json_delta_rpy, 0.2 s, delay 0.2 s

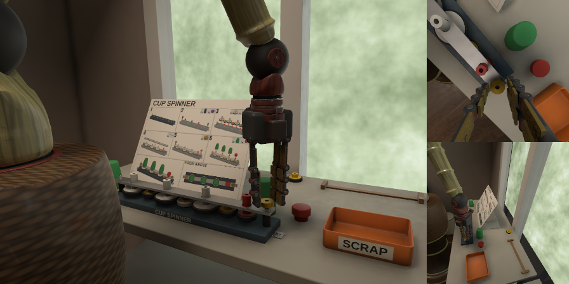R 308 -385 88, 0 0 -100, 63 -77 0, 36. Camera -302 -488 338, 92 33 -21, 33 -94 -4

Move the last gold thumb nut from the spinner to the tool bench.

{"arm": {"position": {"x": 0.5, "y": 1.3, "z": -0.1}, "rotation": {"roll": 0.0, "pitch": 0.0, "yaw": -23.4}, "grip": 0.18}}
